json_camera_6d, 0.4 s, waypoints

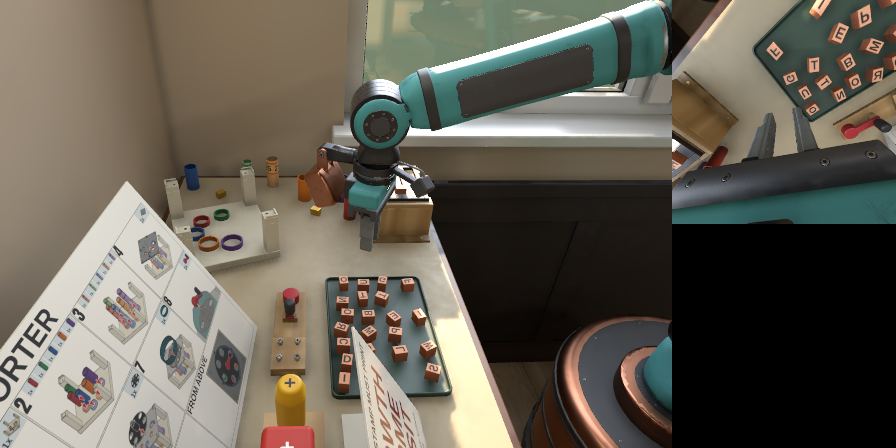R 58 25 826, -2 82 57, -37 52 -77, 24. Camera 572, 3 -83 -56
{"arm": {"position": [0.058, 0.025, 0.826], "rotation": [0.928, 0.229, -0.293, -0.371, 0.519, -0.770], "gripper": 0.024}}

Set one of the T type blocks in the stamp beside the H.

{"arm": {"position": [0.041, 0.098, 0.791], "rotation": [0.993, -0.047, 0.112, 0.119, 0.560, -0.820], "gripper": 0.024}}
